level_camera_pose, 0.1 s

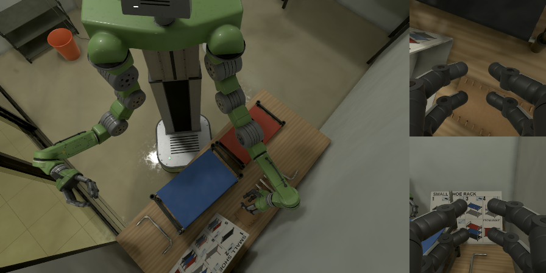R -407 907 80, 79 0 -62, -62 0 -79, 20, tips 18 -18 147, 18 18 147, -18 18 147, -18 -18 147. L 243 1163 90, -52 86 1, 40 23 89, 21, tips 19 18 147, 18 -19 147, -18 -19 147, -18 18 146. Base. Camera 1303, 3 94 35, 100 -3 0
R398727270579500438438500421020t500500500i500500500m500500500r500500500 L561791272448586501540523589021t500500500i500500500m500500500r500500500 B500500500

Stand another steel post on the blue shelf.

Rt500500499 L570797276462592502550519584021r500500501
